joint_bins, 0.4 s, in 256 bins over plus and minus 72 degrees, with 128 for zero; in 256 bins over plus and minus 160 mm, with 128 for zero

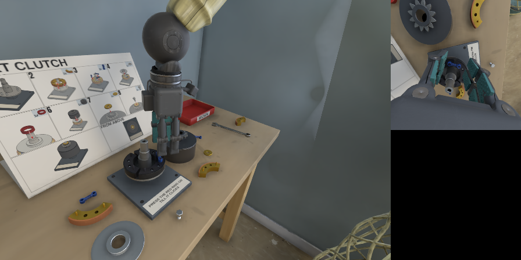R joints 134 16 7 97 -26 -41 1, 785 -306 115, 0 0 -100, -21 98 0, 47. Torso joints 668. Camera 804 76 375, -20 -84 -50, -98 18 10

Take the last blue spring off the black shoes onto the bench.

125 128 128 128 128 131 128 106 128
